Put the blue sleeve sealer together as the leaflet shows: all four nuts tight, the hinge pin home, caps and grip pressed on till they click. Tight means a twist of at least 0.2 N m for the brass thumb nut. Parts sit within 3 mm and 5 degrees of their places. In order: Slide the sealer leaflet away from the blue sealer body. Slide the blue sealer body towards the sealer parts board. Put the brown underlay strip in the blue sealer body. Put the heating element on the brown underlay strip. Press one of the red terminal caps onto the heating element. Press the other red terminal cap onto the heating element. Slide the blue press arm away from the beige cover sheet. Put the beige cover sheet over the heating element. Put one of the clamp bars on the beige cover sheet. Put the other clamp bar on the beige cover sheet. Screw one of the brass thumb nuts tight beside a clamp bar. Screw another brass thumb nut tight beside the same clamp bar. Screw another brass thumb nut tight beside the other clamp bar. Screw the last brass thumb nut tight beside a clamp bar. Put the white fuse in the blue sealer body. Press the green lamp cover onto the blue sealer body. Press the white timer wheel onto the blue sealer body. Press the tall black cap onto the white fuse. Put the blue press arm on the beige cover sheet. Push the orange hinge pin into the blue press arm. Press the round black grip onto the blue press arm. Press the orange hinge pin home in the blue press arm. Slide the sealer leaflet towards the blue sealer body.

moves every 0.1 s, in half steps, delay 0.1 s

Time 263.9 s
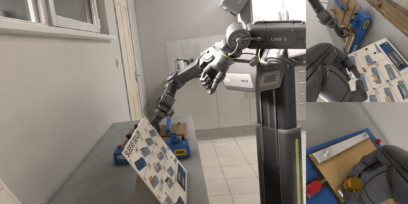C511 R487613603501600501407501464021t513520604i520553605m505554606r491536547l482535543e530550682 L540542480447582478508479403000t515469591i516452592m506463562r492466556l482467550e636509461

R502496502498380498500t500498500m500502500
R500496502498386500500t500500499
R498496500498388500500t500501500m500501500
R498496498496384500500i500499499
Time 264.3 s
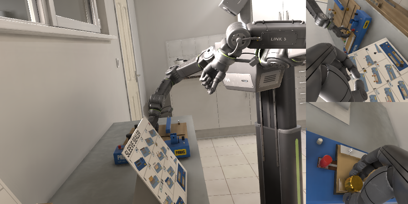C511 R488613603501600502453502412025t512518604i520556605m504556606r491536547l482535543e529542685 L540542481447582478508479403000t515469591i516452592m506463562r492466556l482467550e636509461

R500496498496380498500t500501500
R502496498496376498500i499500500m501499500r500499502l500499502e457524439
R504496498498374498500t501505501i500501501m501495500r500497508l501498507
R504496498498374498500t500504501e446516414
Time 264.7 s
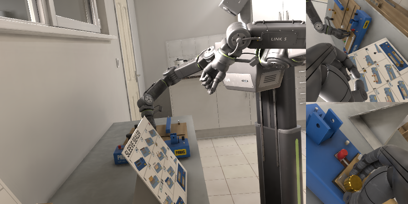C511 R487613603500600501521501402024t512520604i520556605m504556605r491536547l482535543e524544679 L540542481447582478508479403000t515469591i516452592m506463562r492466556l482467550e636509461

R504496500500426498500i500501500m500498500r500499506
R502496500502510500500t500504499i500497499m500498499
R502498502502584500500t501510497i499494499m500496498r500501499l500500499
R502498504502620500500t501511497i499494499m500495498r500500497l500500498
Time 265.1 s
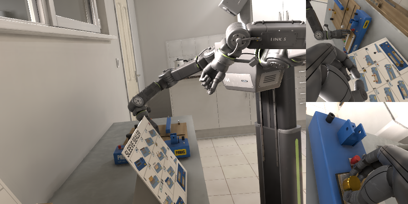C511 R487612602500600500563500422021t512521605i520557605m505553606r492534555l482533550e518545670 L540542480447582478508479403000t515469591i516452592m506463562r492466556l482467550e636509461

R502498504500626500500t502512497i499495499m500495498
R502498504500620500500t503513496i499495498m500494497r500500498l501500498
R504498502498614500500t503514496i499494498m500493497r500500498l501500498
R504498502498608500500r500500498e519480528
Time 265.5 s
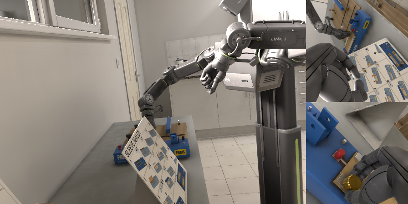C511 R487613603500600502497502400018t511523604i520555605m505553605r492534552l482533548e525541681 L541542481447582478508479403000t515469591i516452592m506463562r492466556l482467550e636509461

R506496499496604502500i499493498r500500498l500500498
R506498499498608502500t504512496r500500498l500500498
R504496498498618502500
R504496498498628502500m499492497r500501498l500501498
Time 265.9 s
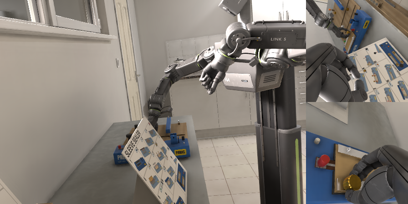C511 R487613603501600501438502421017t511524604i519555605m506553605r492534550l482533545e528540685 L540542481447582478508479403000t515469591i516452592m506463562r492466556l482467550e636509461

R502496498498632504500t504512497r500500498l500500499e484564451
R502496498498580504500t501506499i500497499m500496499r500500499
R502496498500494504500t499500500i500501500m501501500r500499501l500499501
R502496496500418502500t499500500m501502500l500500501
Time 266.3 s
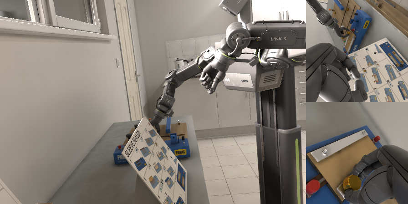C511 R487613603501600500402501480018t512523604i519555605m505552605r492534548l482533544e527549680 L540542481447582478508479403000t515469591i516452592m506463562r492466556l482467550e636509461

R504498498500380500500t500499500i500502500m500503500r500500501
R502498502498376500500t500498500i500503500m500502500
R500496502498382500500e489450509
R498496500496392500500t500499500m500501500
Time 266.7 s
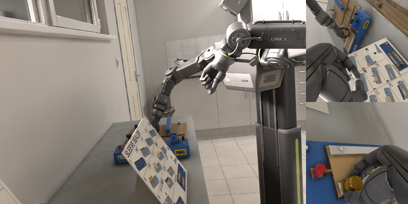C511 R488613603501600502428502430022t511522604i519557605m505556605r492533549l482533545e529542685 L540542481447582478508479403000t515469591i516452592m506463562r492466556l482467550e636509461

R496496500498396500500i500499500
R498496498498396500500i500499500
R500496498498388500500t501500500i500500501m500502500r500500502l500500501
R504496498496380498500m500499500r500500505l500500505
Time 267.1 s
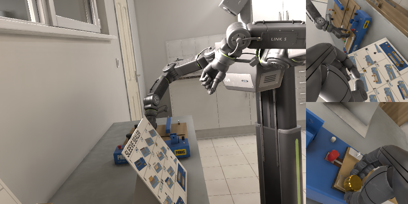C511 R487613603500600502484502401024t511521604i519557605m505557605r492534549l482533545e525538682 L540542480447582478508479403000t515469591i516452592m506463562r492466556l482467550e636509461

R504496498498372498500t501505500i500496500m500495500r500500506
R504496498498368498500t501504500i500494499m500495500e447526411
R504496498500394498500t501504500m500495500
R504496500500436498500t501503499i500498499m500499499
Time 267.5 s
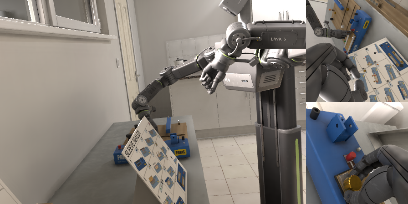C511 R487612603499600500555500416020t512523604i520555605m505554605r492533555l482533549e519543672 L540542481447582478508479403000t515469591i516452592m506463562r492466556l482467550e636509461

Rt500509498i500496499m500498499r500500498l501500499
Rt500515495i499494498m500496497l501500498
Ri499493498r500500497
Rt501515496i499492498m500494498l500500498
